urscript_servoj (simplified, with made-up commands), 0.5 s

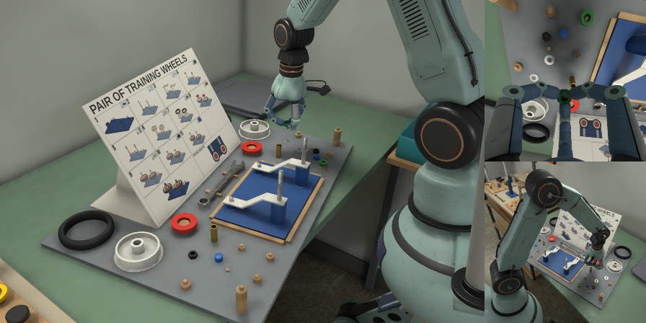R joints 29 18 116 7 38 -103, 357 -211 103, 1 -1 -100, 37 93 0, 16, tips 0 -17 132, 13 7 132, -14 8 132. Torso joints 240. Base. Camera 35 789 644, 35 -77 -53, -91 -42 0
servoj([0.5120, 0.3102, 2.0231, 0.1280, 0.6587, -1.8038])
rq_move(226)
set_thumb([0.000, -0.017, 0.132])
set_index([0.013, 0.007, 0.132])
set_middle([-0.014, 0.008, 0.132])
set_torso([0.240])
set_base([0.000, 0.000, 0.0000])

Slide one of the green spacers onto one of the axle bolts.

servoj([0.3798, -0.0028, 2.2623, 0.0895, 0.7280, -1.6389])
rq_move(252)
set_thumb([0.000, -0.013, 0.130])
set_index([0.008, 0.005, 0.128])
set_middle([-0.008, 0.004, 0.128])
